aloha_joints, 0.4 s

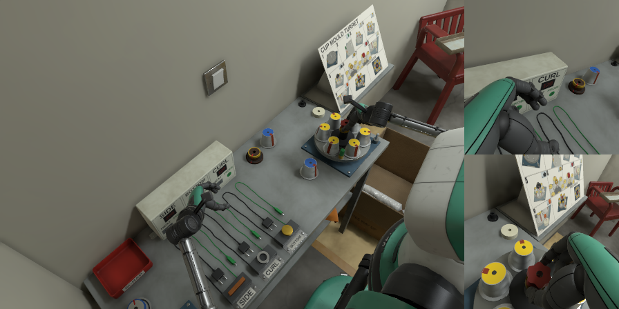R joints -26 54 25 130 22 -85 100, 397 -456 125, 38 11 -92, 26 -97 0, 20, tips 16 22 124, 15 69 125, 6 45 63, -10 43 56, -22 42 51. L joints 49 38 -42 86 88 -57 17, 555 70 162, -25 -66 -71, -94 35 0, 54, tips 15 -12 125, 24 -81 126, 7 -81 125, -10 -40 66, -22 -39 59. Torso joints 322. Base. Camera 145 384 1000, 45 -43 -78, -77 -63 -10
[0.847, 0.656, -0.728, 1.495, 1.538, -0.990, 0.301, 0.57, 0.015, -0.012, 0.125, 0.024, -0.081, 0.126, 0.007, -0.081, 0.125, -0.010, -0.040, 0.066, -0.022, -0.039, 0.059, -0.456, 0.948, 0.436, 2.271, 0.378, -1.478, 1.751, 0.21, 0.016, 0.022, 0.124, 0.015, 0.069, 0.125, 0.006, 0.045, 0.063, -0.010, 0.043, 0.056, -0.022, 0.042, 0.051, 0.322, 0.000, 0.000, 0.000]

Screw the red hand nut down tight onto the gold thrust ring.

[0.848, 0.658, -0.727, 1.496, 1.540, -0.991, 0.301, 0.57, 0.015, -0.011, 0.125, 0.024, -0.081, 0.126, 0.007, -0.081, 0.125, -0.010, -0.040, 0.066, -0.021, -0.040, 0.058, -0.103, 1.137, 0.103, 2.151, 0.503, -1.784, 1.853, 0.05, 0.017, 0.038, 0.121, 0.017, 0.054, 0.121, 0.007, 0.045, 0.063, -0.010, 0.043, 0.056, -0.022, 0.042, 0.051, 0.322, 0.000, 0.000, 0.000]
